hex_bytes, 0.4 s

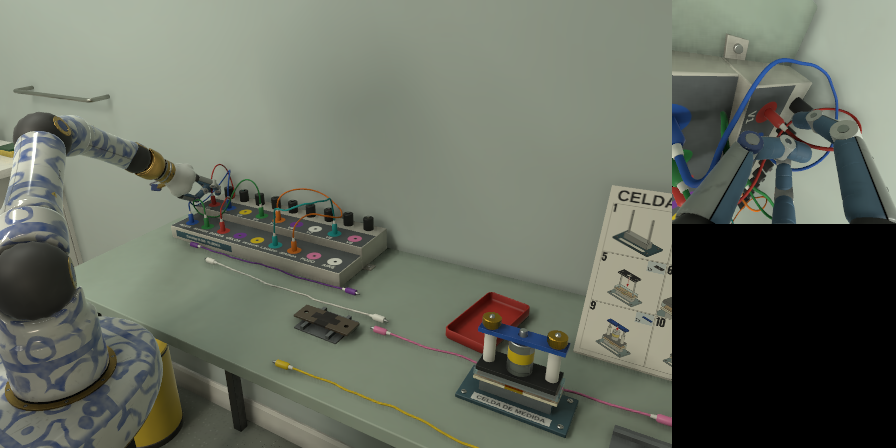R -372 536 1419, 53 62 58, 43 -78 45, 24, tips 0 22 119, 17 10 146, -17 9 147. Base. Camera 626, -2 41 91, 100 5 0

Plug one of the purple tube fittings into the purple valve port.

7D882171381E802804D3D800800800800800800800800800800800800
